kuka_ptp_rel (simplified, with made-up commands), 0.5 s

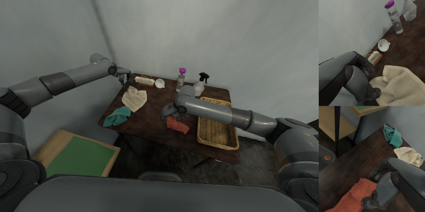R joints 45 50 -64 116 66 -66 -13, 457 -56 782, -4 -26 -96, 11 96 -27, 59, tips 17 9 124, 27 85 125, 6 85 125, -16 85 121. L joints 58 67 -65 92 81 -44 6, 675 246 878, -1 -1 -100, -85 53 0, 41, tips 17 -18 124, 26 -76 125, 6 -76 125, -15 -76 121. Torso joints 610. Base. Head 3 53. Camera 125 4 1357, 60 3 -80, 5 -100 0

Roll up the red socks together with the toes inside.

R: PTP_REL {A1 -1.03, A2 -3.49, A3 -3.10, A4 -4.75, A5 -3.48, A6 1.83, A7 -1.08}
R: GRIP(62.3)
R: SET_thumb({thumb_x -0.1, thumb_y -1.1, thumb_z 0.0})
R: SET_ring({ring_x -0.1, ring_y 1.2, ring_z 0.0})
L: GRIP(41.7)
